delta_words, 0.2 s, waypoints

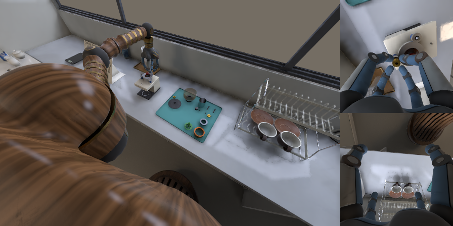R 573 356 -72, 0 100 0, -30 0 95, 195, tips 0 -110 179, 109 0 179, 0 109 179, -109 0 179. L -163 582 859, -4 100 -8, -10 -8 -99, 30, tips 0 25 179, 24 0 179, 0 -25 178, -24 0 178. Base. Camera 1658, 0 82 57, 100 0 0

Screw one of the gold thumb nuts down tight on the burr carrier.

R right 0 tipaway 0m500500500r500500500 L up 1 tipaway 1 ccw 23 tipleft 2 close 1t500499500i500500500m501501500r501500500 B500500500
